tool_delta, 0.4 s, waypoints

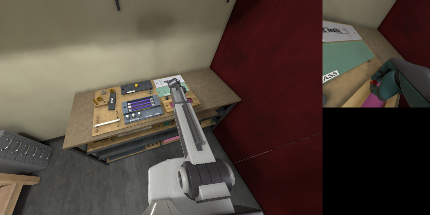R 174 746 715, -1 100 0, 82 1 58, 9, tips 15 35 122, 23 59 122, 6 60 123, -8 28 65, -17 31 57. Base. Camera 1658, 0 80 60, 100 0 0

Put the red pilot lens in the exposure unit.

R508357490501500480491t502517493i499493498m500492496r500500498l501500502 B500500500
